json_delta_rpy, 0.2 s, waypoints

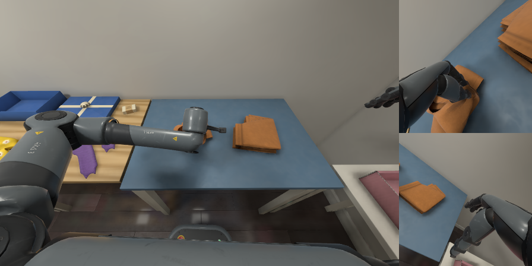R 381 -471 1073, 0 0 -100, 100 0 0, 96, tips 17 -13 122, 29 106 123, 6 107 125, -18 107 121. L 517 3 825, 0 0 -100, -100 5 0, 0, tips 16 -38 125, 24 -51 125, 6 -52 126, -13 -49 121. Base. Head 2 50. Camera 127 2 1301, 64 2 -77, 3 -100 0

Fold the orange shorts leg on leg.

{"right": {"position": {"x": 0.0, "y": -0.1, "z": 0.0}}, "left": {"position": {"x": -0.1, "y": 0.0, "z": -0.1}, "thumb": {"thumb_x": 6.8, "thumb_y": -39.7, "thumb_z": -20.1}, "index": {"index_x": -2.1, "index_y": 22.2, "index_z": -11.4}, "middle": {"middle_x": 0.0, "middle_y": 12.0, "middle_z": -6.9}, "ring": {"ring_x": 0.0, "ring_y": 0.3, "ring_z": -0.6}}}
